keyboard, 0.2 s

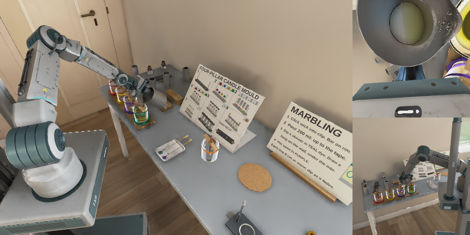R -183 666 1013, 52 72 46, -58 69 -43, 14. Base. Camera 784, -2 65 76, 100 2 0

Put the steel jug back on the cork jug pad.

> d9 r3 w6 k4 j5 x14
